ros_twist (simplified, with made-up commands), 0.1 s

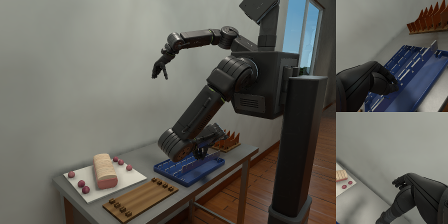R 565 69 484, 0 0 -100, 100 0 0, 81, tips 13 -10 103, 18 89 104, 3 90 105, -11 90 102, -24 88 86. L 310 16 93, 5 -9 -99, -97 24 -7, 0, tips 13 -34 105, 18 -47 106, 4 -45 105, -11 -41 102, -24 -42 92. Base. Camera -287 907 572, 67 -71 -23, -73 -69 2

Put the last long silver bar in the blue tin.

right_twist: {linear: {x: 0.000, y: 0.000, z: 0.000}, angular: {x: 0.00, y: 0.00, z: 0.00}}
right_gripper: {position: 0.081}
right_thumb: {thumb_x: 0.000, thumb_y: 0.000, thumb_z: 0.000}
right_index: {index_x: 0.000, index_y: 0.000, index_z: 0.000}
right_middle: {middle_x: 0.000, middle_y: 0.000, middle_z: 0.000}
right_ring: {ring_x: 0.000, ring_y: 0.000, ring_z: 0.000}
right_little: {little_x: 0.000, little_y: 0.000, little_z: 0.000}
left_twist: {linear: {x: 0.000, y: 0.000, z: -0.028}, angular: {x: -0.03, y: 0.04, z: 0.00}}
left_gripper: {position: 0.000}
left_thumb: {thumb_x: 0.000, thumb_y: 0.000, thumb_z: 0.000}
left_index: {index_x: 0.000, index_y: 0.000, index_z: 0.000}
left_middle: {middle_x: 0.000, middle_y: 0.000, middle_z: 0.000}
left_ring: {ring_x: 0.000, ring_y: 0.000, ring_z: 0.000}
left_little: {little_x: 0.000, little_y: 0.000, little_z: 0.000}
cmd_vel: {linear: {x: 0.000, y: 0.000}, angular: {z: 0.00}}
